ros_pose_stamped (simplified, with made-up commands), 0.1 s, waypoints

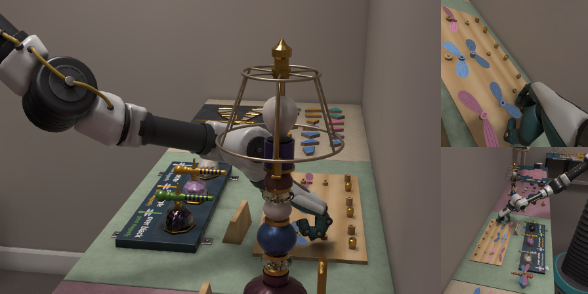R 457 -620 13, -1 0 -100, 81 -59 0, 20, tips 17 22 106, 17 71 107, 6 43 74, -10 40 66, -21 39 59. Base. Camera -429 -1169 526, 73 61 -30, 64 -77 0
pose: {position: {x: 0.4572, y: -0.6202, z: 0.0127}, orientation: {x: -0.891, y: -0.455, z: 0.003, w: 0.000}}
gripper: {position: 0.0201}
thumb: {thumb_x: 0.0172, thumb_y: 0.0221, thumb_z: 0.1060}
index: {index_x: 0.0168, index_y: 0.0713, index_z: 0.1075}
middle: {middle_x: 0.0064, middle_y: 0.0431, middle_z: 0.0744}
ring: {ring_x: -0.0099, ring_y: 0.0400, ring_z: 0.0662}
little: {little_x: -0.0209, little_y: 0.0394, little_z: 0.0592}
base: {forward: 0.0000, left: 0.0000, turn_left: 0.000}

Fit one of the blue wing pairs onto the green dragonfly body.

pose: {position: {x: 0.4565, y: -0.6204, z: 0.0111}, orientation: {x: -0.891, y: -0.454, z: 0.004, w: 0.000}}
index: {index_x: 0.0165, index_y: 0.0708, index_z: 0.1070}
middle: {middle_x: 0.0066, middle_y: 0.0430, middle_z: 0.0740}
ring: {ring_x: -0.0100, ring_y: 0.0410, ring_z: 0.0646}
little: {little_x: -0.0213, little_y: 0.0388, little_z: 0.0593}
base: {forward: -0.0002, left: -0.0004, turn_left: 0.001}
